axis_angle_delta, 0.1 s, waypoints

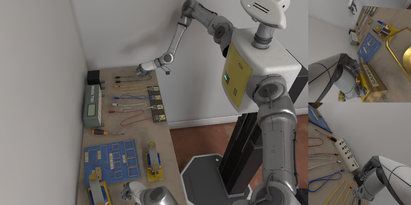R 522 -459 133, 48 -24 -84, 86 31 41, 22, tips 14 24 134, 17 77 135, 7 47 80, -11 43 71. L 643 377 172, 52 12 -84, -24 97 0, 42, tips 14 -22 134, 26 -80 135, 7 -80 135, -11 -43 71. Base. Camera 591 752 1109, -10 -70 -71, -99 14 0

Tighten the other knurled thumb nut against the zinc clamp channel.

done
